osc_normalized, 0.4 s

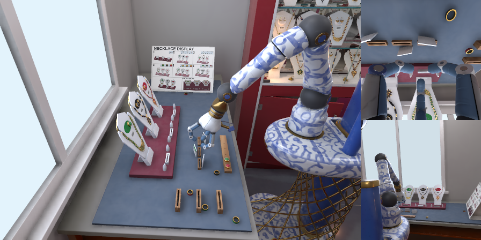R 535 124 979, 37 1 -93, 47 86 19, 32, tips 0 -24 132, 21 12 132, -21 12 133. Base. Camera 563 904 1602, 5 -83 -55, -100 -6 -1

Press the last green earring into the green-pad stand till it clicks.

[-0.510, -0.004, -0.202, -0.003, 0.385, -0.009, 0.55, 0.000, 0.000, 0.000, 0.000, 0.000, 0.000, 0.000, 0.000, 0.000, 0.000, 0.000, 0.000]
